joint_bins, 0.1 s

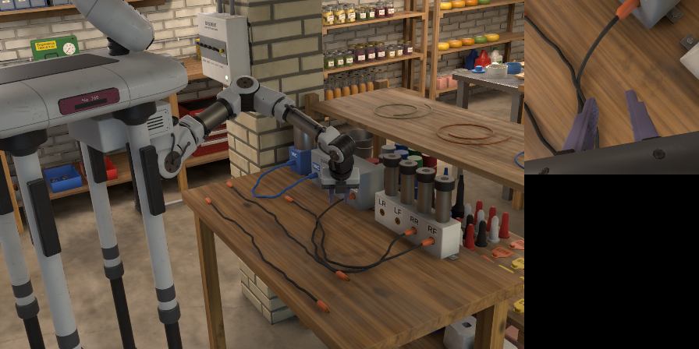R joints -11 109 110 101 -87 -86 -133, 721 -226 105, 28 33 -90, 72 -69 -2, 33. Torso joints 647. Base. Camera -484 -1316 858, 59 71 -38, 75 -66 -6

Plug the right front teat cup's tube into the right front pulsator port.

116 125 125 131 130 123 122 77 128 128 128 128
